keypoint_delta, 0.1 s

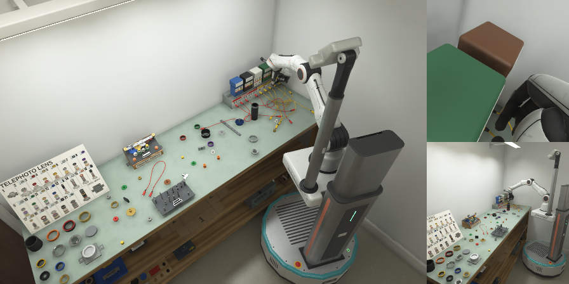R 379 1223 1744, -15 98 8, 78 7 63, 1, tips 22 51 154, 26 84 157, 9 63 93, -15 61 82, -32 58 75. Base. Camera 2110, -5 72 69, 100 7 0

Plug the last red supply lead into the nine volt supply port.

R468480463497499474501501485t501496500i499503499m500500509r501495506l502496505 B500500500
